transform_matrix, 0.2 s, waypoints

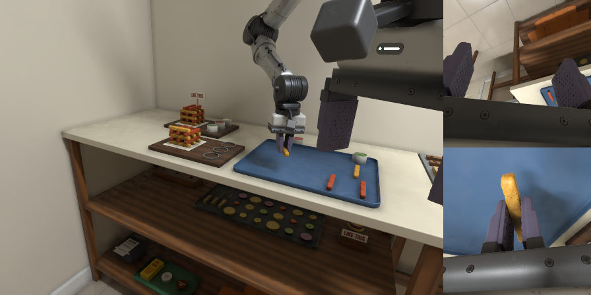R 187 -215 83, 0 0 -100, 92 -40 -1, 13. L 461 229 265, 0 0 -100, 0 -100 0, 94. Base. Camera 680 353 346, -42 -84 -35, -90 44 4
right matrix: 0.402 0.916 -0.005 0.187 0.916 -0.402 0.001 -0.215 -0.001 -0.005 -1.000 0.083; gripper: 0.013
left matrix: 1.000 0.000 0.000 0.461 0.000 -1.000 0.000 0.229 0.000 0.000 -1.000 0.265; gripper: 0.094
base: 0.000 0.000 0.000

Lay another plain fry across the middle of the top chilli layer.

right matrix: 0.270 0.963 -0.005 0.216 0.963 -0.270 0.001 -0.261 -0.001 -0.005 -1.000 0.091; gripper: 0.010
